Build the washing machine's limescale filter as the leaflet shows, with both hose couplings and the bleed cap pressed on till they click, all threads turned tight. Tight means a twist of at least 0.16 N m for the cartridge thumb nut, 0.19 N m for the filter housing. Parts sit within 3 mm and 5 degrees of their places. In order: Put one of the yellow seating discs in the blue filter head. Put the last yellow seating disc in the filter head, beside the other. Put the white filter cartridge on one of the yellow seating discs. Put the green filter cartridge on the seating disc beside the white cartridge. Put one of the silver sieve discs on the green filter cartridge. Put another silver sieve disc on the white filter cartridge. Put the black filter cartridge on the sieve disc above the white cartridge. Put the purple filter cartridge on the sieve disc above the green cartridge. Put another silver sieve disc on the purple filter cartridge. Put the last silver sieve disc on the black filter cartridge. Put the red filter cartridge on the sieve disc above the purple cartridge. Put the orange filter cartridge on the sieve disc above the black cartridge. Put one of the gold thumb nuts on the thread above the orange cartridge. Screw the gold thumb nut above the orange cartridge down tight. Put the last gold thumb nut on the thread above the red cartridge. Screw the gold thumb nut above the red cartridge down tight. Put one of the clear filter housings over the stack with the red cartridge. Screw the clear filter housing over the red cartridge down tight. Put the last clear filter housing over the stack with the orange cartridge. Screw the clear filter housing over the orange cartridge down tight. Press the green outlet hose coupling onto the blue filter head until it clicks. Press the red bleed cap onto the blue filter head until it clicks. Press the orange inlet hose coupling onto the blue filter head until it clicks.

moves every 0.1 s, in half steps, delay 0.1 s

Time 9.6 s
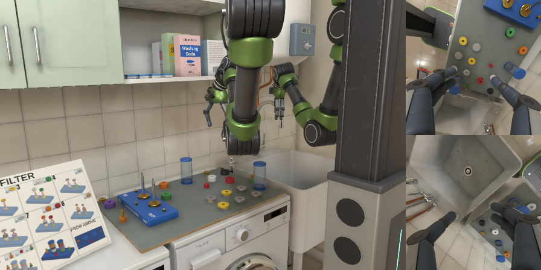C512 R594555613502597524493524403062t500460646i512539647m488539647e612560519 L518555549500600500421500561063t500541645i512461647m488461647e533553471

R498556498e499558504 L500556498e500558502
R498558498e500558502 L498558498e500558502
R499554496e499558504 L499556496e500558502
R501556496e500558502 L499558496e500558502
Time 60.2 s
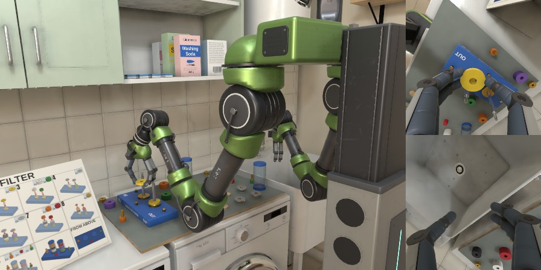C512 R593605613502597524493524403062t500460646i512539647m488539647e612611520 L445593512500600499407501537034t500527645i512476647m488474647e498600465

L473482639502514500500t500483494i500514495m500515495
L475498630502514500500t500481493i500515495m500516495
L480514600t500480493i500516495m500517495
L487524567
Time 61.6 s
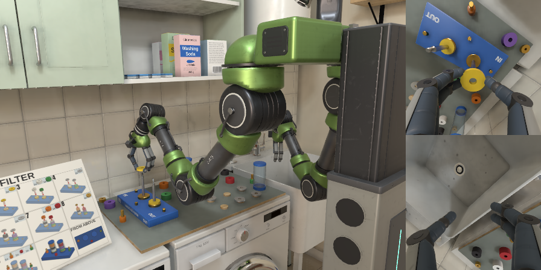C512 R593605613502597524493524403062t500460646i512539647m488539647e612611520 L440594540500600500411500546034t500527645i512476646m488474647e495591477

L499540496
L501554496
L501568496
L501592496
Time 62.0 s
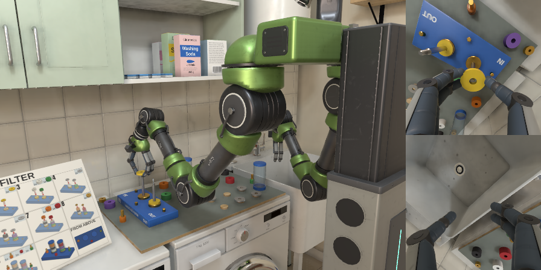C512 R593605613502597524493524403062t500460646i512539647m488539647e612611520 L439600539502600499411502546034t500527645i512476646m488474647e497594474

L500608498
L500598498
L502574498
L502546498
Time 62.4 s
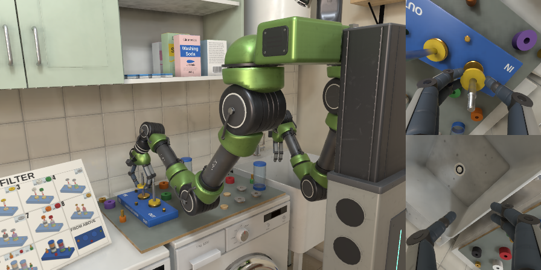C512 R593605613502597524493524403062t500460646i512539647m488539647e612611520 L439615539502600499411502546034t500527645i512476646m488474647e500598470

L502528498
L500514498
hold
hold
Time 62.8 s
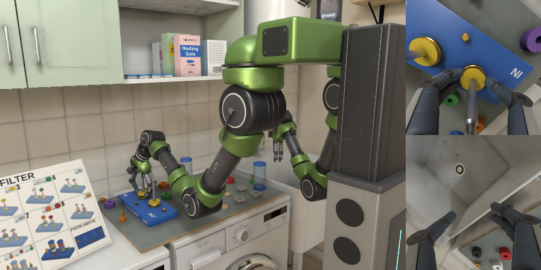C512 R593605613502597524493524403062t500460646i512539647m488539647e612611520 L439620539502600499411502546034t500527645i512476646m488474647e501599469

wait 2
Lt500489497i500509497m500509497
L500496498t500496499i500503499m500503499
L500494498t500501500i500499500m500499500
L502486500t500502500i500498500m500498500
L514468511t500503500i500497500m500497500
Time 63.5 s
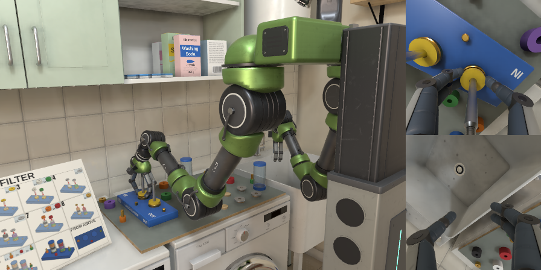C512 R593605613502597524493524403062t500460646i512539647m488539647e612611520 L439619539502600499411502546038t500528645i512475646m488472647e501599469

L530450524t500504500i500496500m500496500
L557440550500502500500t500513500i500486500m500488500
L581440573t500514500i500486500m500490500
L601444589500504500500t500508500i500490500
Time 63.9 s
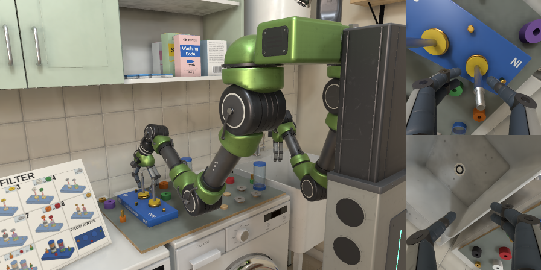C512 R593605613502597524493524403062t500460646i512539647m488539647e612611520 L446612545501600499411502546057t500539645i512464647m488464647e502597474

L609448597
L613450600502504500500
L613450600502504500500
L613450600
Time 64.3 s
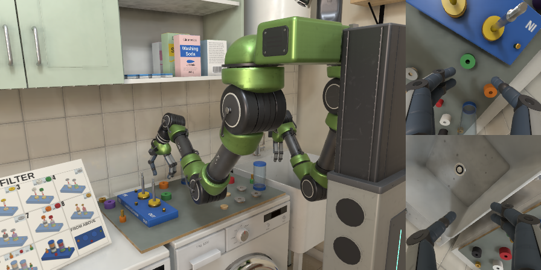C512 R593605613502597524493524403062t500460646i512539647m488539647e612611520 L462604560501600499412501548063t500541645i512460647m488461647e508591484

L613450600500504500500
L613450600500504500500
L613450600502504500500
L613456600502504500500
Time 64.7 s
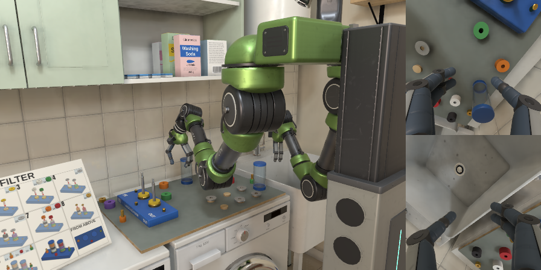C512 R593605613502597524493524403062t500460646i512539647m488539647e612611520 L480597576501600499413501549063t500541645i512460647m488461647e514583494

L613464600502504500500
L611492599502504500500
L606524594502504500500
L592566579502504500500
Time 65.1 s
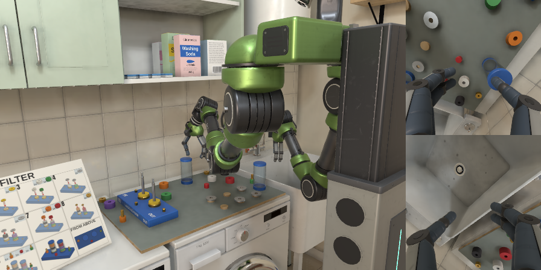C512 R594605613502597524493524403062t500460646i512539647m488539647e612611520 L497594591501600499414501551063t500541645i512460647m488461647e523573504

L577598566
L563616553502502500500
L551620543502502500500
L541600532
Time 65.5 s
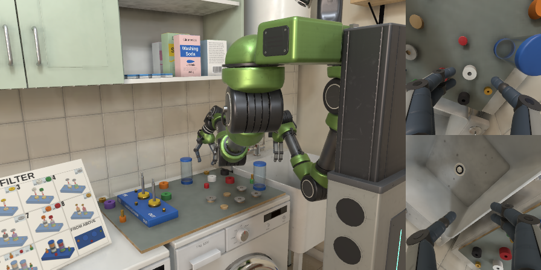C512 R593605613502597524493524403062t500460646i512539647m488539647e612611520 L508610601500600499415500552063t500541645i512460647m488461647e528569507

L530576522
L518546512
hold
hold
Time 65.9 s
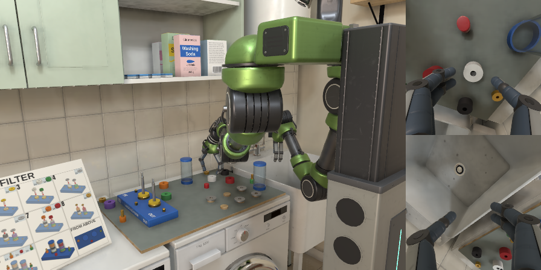C512 R594605613501597524493524403062t500460646i512539647m488539647e612611520 L512620604500600500415500553063t500541645i512460647m488461647e530567508

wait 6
L499496496
hold
hold
L499498496
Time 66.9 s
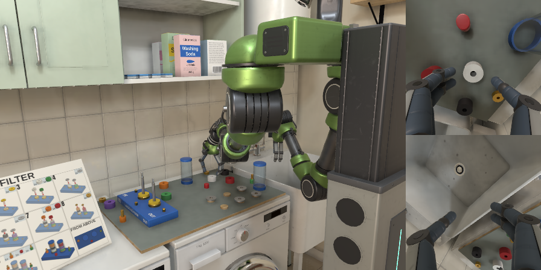C512 R593605613501597524493524403062t500460646i512539647m488539647e612611520 L512620604500600500415500553063t500541645i512460647m488461647e530567508

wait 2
L499518496t500495501i500505500m500505500
L500534498
L500544498t500495500i500505500m500505500
L500540498t500495500i500505500m500505500
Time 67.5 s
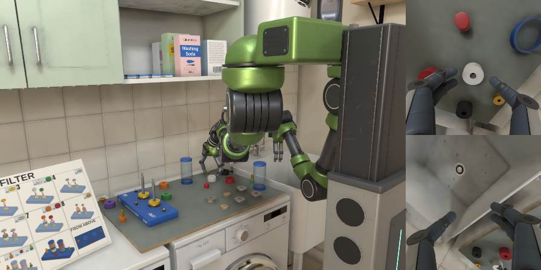C512 R593605613501597524493524403062t500460646i512539647m488539647e612611520 L511624604500600500415500553055t500537646i512464647m488465647e530567508

L500528498t500495500i500505500m500505500
L501518496t500495500i500505500m500505500
Lt500495500i500505500m500505500
Lt500495500i500505500m500505500
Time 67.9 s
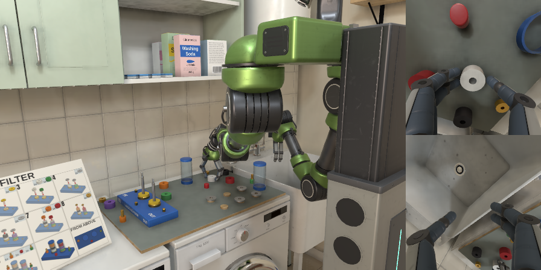C512 R593605613501597524493524403062t500460646i512539647m488539647e612611520 L512628604500600500415500553043t500530646i512470647m488471647e530567508

Lt500495500i500505500m500505500
Lt500495500i500505500m500505500
Lt500499500i500505500m500505500
Lt500496499i500503499m500503499
L499494496t500487496i500509497m500509497
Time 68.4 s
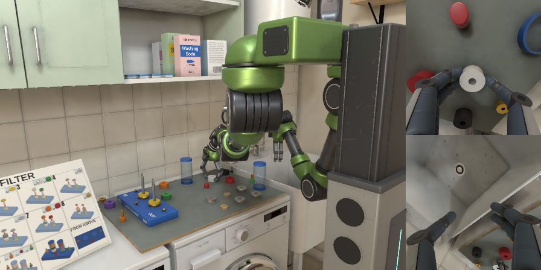C512 R593605613501597524493524403062t500460646i512539647m488539647e612611520 L512628604500600500415500553037t500528646i512474647m488474647e530567508

L497484495t500479492i500514495m500514495
L492460490t500477492i500516495m500516495
L483432480i500517495m500517495
L471402470t500480493
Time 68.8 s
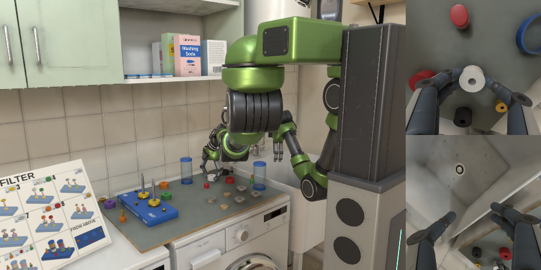C512 R593605613501597524493524403062t500460646i512539647m488539647e612611520 L511626604500600500415500553033t500525645i512474646m488475646e530568507

L459380459
L449368449500498500500
L442366442
L430380431
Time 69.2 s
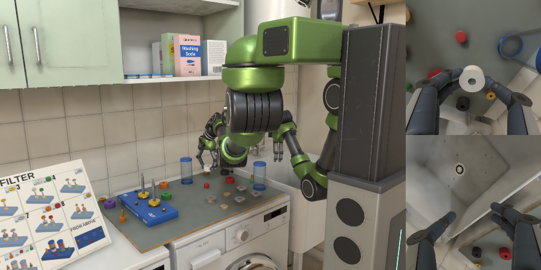C512 R593605613501597524493524403062t500460646i512539647m488539647e612611520 L505608599500600501415500552033t500525645i512474646m488475646e526573504

L418400421498498500500
L404428408498496500500
L394454398
L389472392500496500500
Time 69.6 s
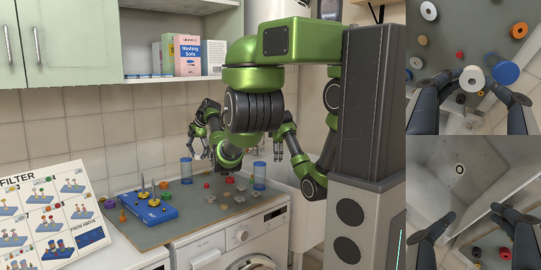C512 R594605613501597524493524403062t500460646i512539647m488539647e612611520 L492594587500600500414500551033t500525645i512474646m488475646e519577501

L385482390500496500500
L385484390500496500500
L385486390498496502500
L385486392498496502500
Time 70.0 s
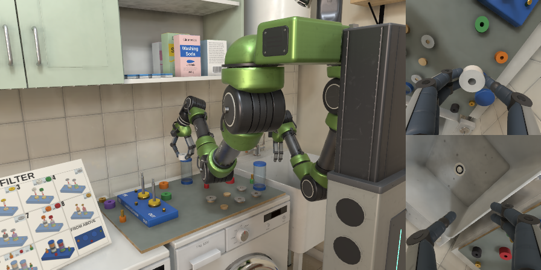C512 R593605613501597524493524403062t500460646i512539647m488539647e612611520 L475591571500600501413500550033t500525645i512474646m488475646e510584493

L385486390498496500500
L385486392500496500500
L385486390500496500500
L390490395500496500500
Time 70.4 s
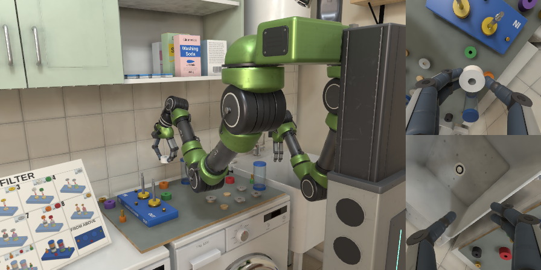C512 R593605613501597524493524403062t500460646i512539647m488539647e612611520 L457589556500600500412500548033t500525645i512474646m488475646e501587486

L399496403500496500500
L421510423
L447520447
L473520470
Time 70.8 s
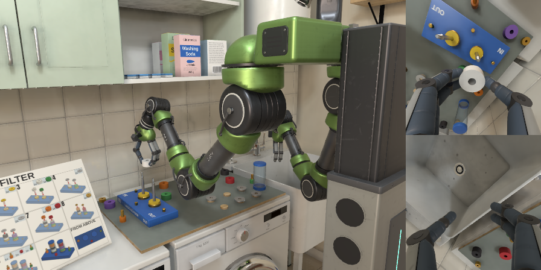C512 R593605613502597524493524403062t500460646i512539647m488539647e612611520 L442589542500600500411500546033t500525645i512474646m488475646e495589479

hold
hold
hold
L500500498
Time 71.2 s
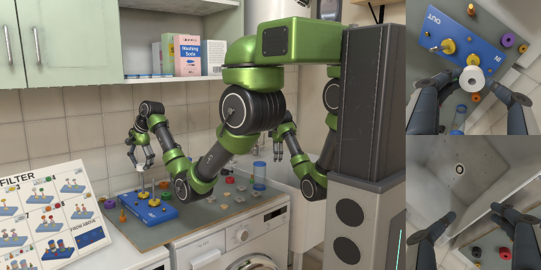C512 R593605613502597524493524403062t500460646i512539647m488539647e612611520 L439591540500600500411500546033t500525645i512474646m488475646e494590478

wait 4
L502498500
hold
hold
L502500498
hold
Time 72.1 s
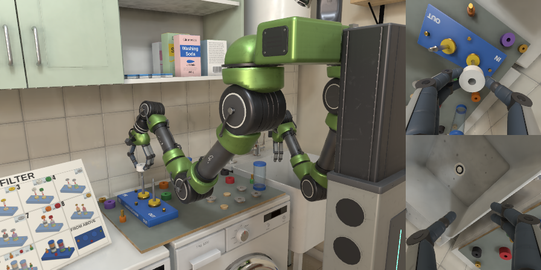C512 R593605613502597524493524403062t500460646i512539647m488539647e612611520 L440591540500600500411500546033t500525645i512474646m488475646e495590478

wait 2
L498504498498500498500
L498512498496500497500
L496524497
L498536498498500498500
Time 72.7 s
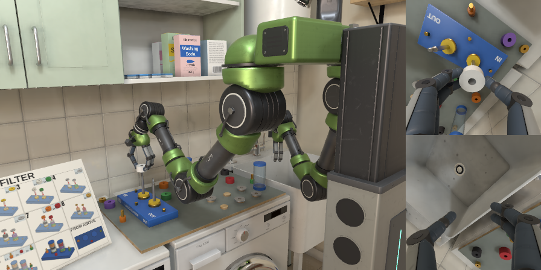C512 R593605613502597524493524403062t500460646i512539647m488539647e612611520 L439593540501600499411502546033t500525645i512474646m488475646e495590478

L500552498
L501568496
L500590498
L501610496
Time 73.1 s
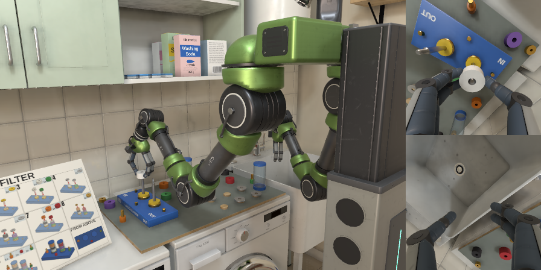C512 R593605613502597524493524403062t500460646i512539647m488539647e612611520 L439602540502600499411502546033t500525645i512474646m488475646e497593475

L502600498
L502578498
L502544498
hold
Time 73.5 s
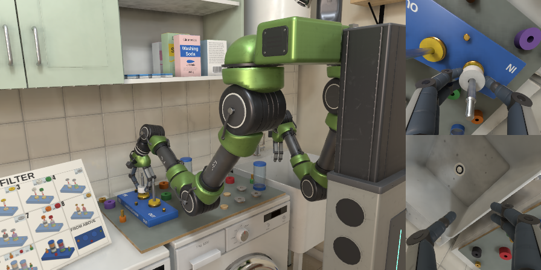C512 R593605613502597524493524403062t500460646i512539647m488539647e612611520 L439616540502600499411503546033t500525645i512474646m488475646e500598470

hold
hold
hold
Lt500485496i500514496m500513496
L500496498t500495499i500505499m500505499
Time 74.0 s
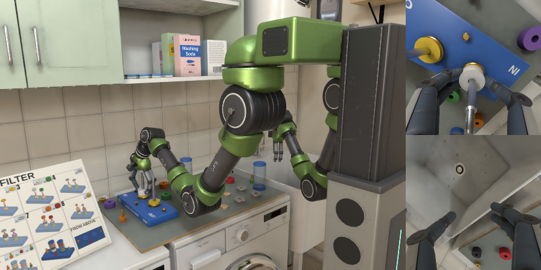C512 R593605613502597524493524403062t500460646i512539647m488539647e612611520 L439617540502600499411502546033t500525645i512474646m488475646e500598470

L500492498t500501500i500499500m500499500
L502486498t500502500i500498500m500498500
L511464504t500503500i500497500m500497500
L526448513t500503500i500496500m500496500
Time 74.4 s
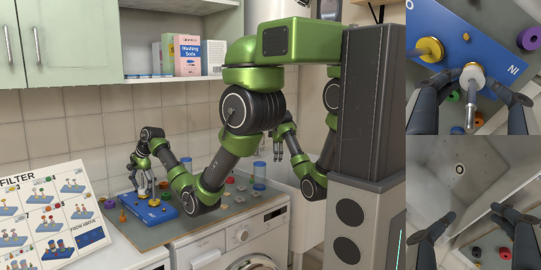C512 R593605613502597524493524403062t500460646i512539647m488539647e612611520 L440615540502600499411502546038t500528645i512472646m488473647e500598470

L557458532502500502500t500513500i500488500m500487500
L584486547
L601524557t500509500m500491500
L599552556502500502500
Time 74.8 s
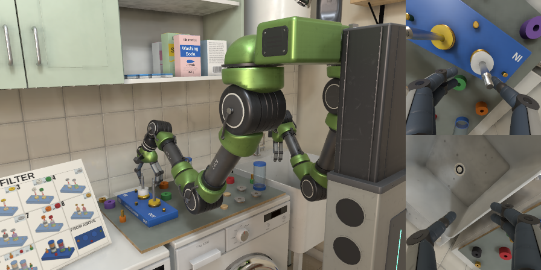C512 R593605613502597524493524403062t500460646i512539647m488539647e612611520 L450611546501600499411501546061t500540645i512462647m488462647e504597474

L581558544
L557552532
L533532517
hold
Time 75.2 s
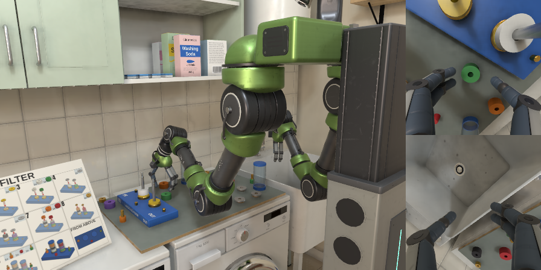C512 R593605613502597524493524403062t500460646i512539647m488539647e612611520 L461620552500600500411500546062t500540645i512461646m488461647e510600473

hold
hold
hold
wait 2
L500518498t500495500i500505500m500505500
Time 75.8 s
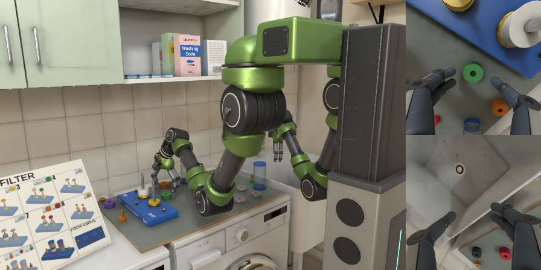C512 R593605613502597524493524403062t500460646i512539647m488539647e612611520 L461620552500600500411500546062t500540645i512461646m488461647e510600473

L502536500
L502546500i500505500m500505500
L502540500t500495500i500505500m500505500
L502528498t500495500i500505500m500505500
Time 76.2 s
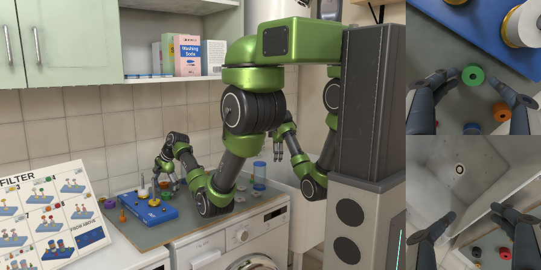C512 R593605613502597524493524403062t500460646i512539647m488539647e612611520 L461627553500600500411500546051t500534645i512466647m488467647e511601472

L500518498i500505500m500505500
Lt500495500i500505500m500505500
Lt500496500i500505500m500505500
Lt500496500i500505500m500505500
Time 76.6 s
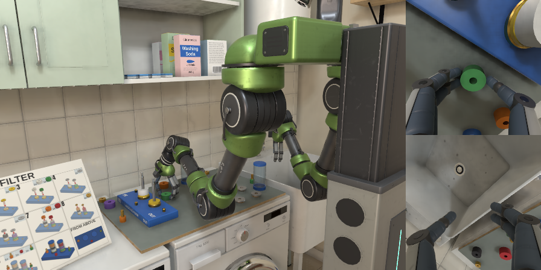C512 R593605613502597524493524403062t500460646i512539647m488539647e612611520 L461628553500600500411500546041t500530645i512471647m488472647e512601471

Lt500496500i500505500m500505500
Lt500501500i500505500m500505500
Lt500497499i500503499m500503499
L500494498t500488497i500508498m500509498
L501486496t500479493i500513496m500513496
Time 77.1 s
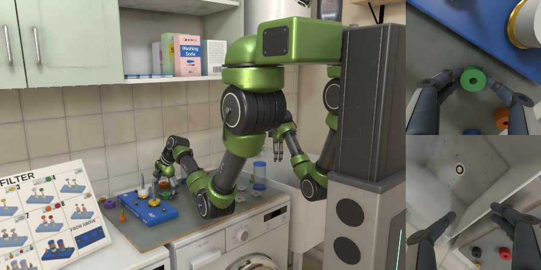C512 R593605613502597524493524403062t500460646i512539647m488539647e612611520 L461628553500600500411500546037t500529645i512475647m488475647e512601471

L498462487t500478492i500515495m500515495
L495436475t500479493i500517495m500517495
L490408455
L488390438
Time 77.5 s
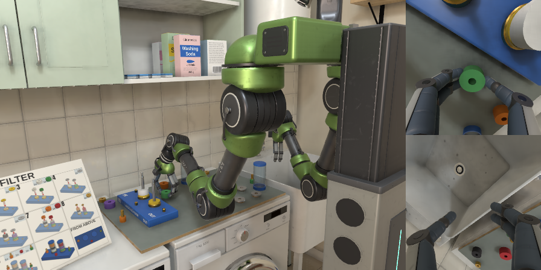C512 R593605613502597524493524403062t500460646i512539647m488539647e612611520 L461623551500600500411500546034t500526644i512475646m488475647e511601471

L486378426m500518494
L485372420
L484372417
L482376415
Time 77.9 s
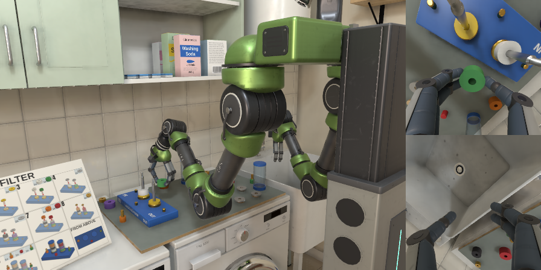C512 R593605613502597524493524403062t500460646i512539647m488539647e612611520 L458605541500600500411500546033t500526644i512475646m488475647e507600471

L480398404
L479428400
L482468413
L488498438
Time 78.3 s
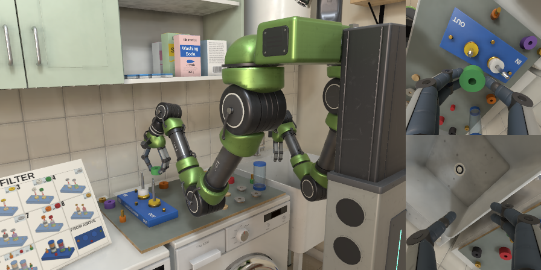C512 R593605613502597524493524403062t500460646i512539647m488539647e612611520 L455589525500600501411500546033t500526644i512475646m488475647e502599470

L495512464
hold
hold
hold
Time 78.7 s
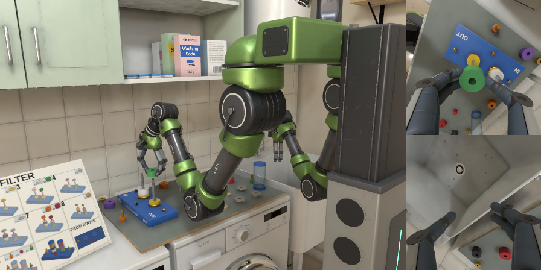C512 R593605613502597524493524403062t500460646i512539647m488539647e612611520 L454591521500600500411500546033t500526644i512475646m488475647e503600467

hold
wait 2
L498506500498500498500
L498514502497500495500
L496526501
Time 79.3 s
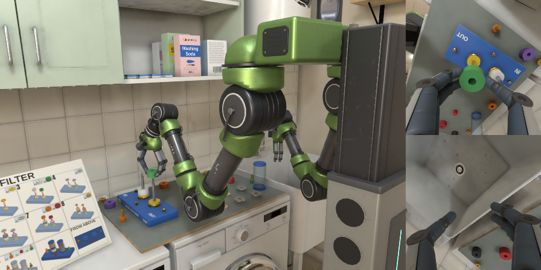C512 R593605613502597524493524403062t500460646i512539647m488539647e612611520 L454592521501600499411501546033t500526644i512475646m488475647e502600467

L498536500
L500552498500498498500
L501566496
L501590496
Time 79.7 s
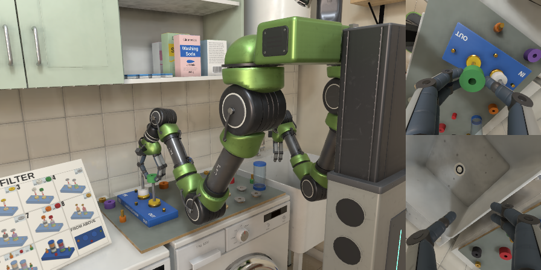C512 R593605613502597524493524403062t500460646i512539647m488539647e612611520 L453599522503600499411503545033t500526644i512475646m488475647e504603464

L501608496
L500602498
L502578498
L502546498
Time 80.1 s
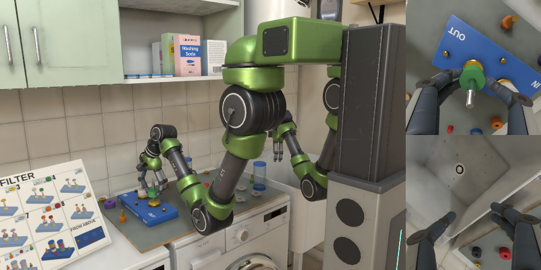C512 R593605613502597524493524403062t500460646i512539647m488539647e612611520 L453614521503600499411503545033t500526644i512475646m488475647e509607457

L502522498
hold
hold
hold
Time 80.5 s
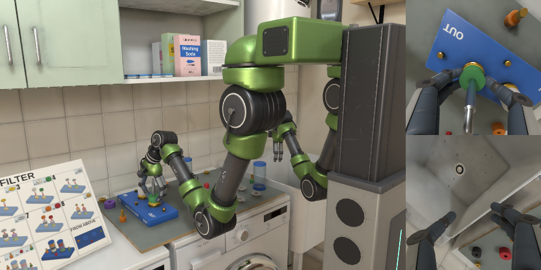C512 R593605613502597524493524403062t500460646i512539647m488539647e612611520 L453617521503600499411503545034t500526644i512475646m488475647e510608456

hold
Lt500490498i500509498m500509498
L500496498t500499500i500501500m500501500
L500492498t500501500i500498500m500498500
L502486498t500502500i500497500m500497500
L510464500t500503500i500496500m500496500
L526442503500502500500t500508500i500491500m500491500
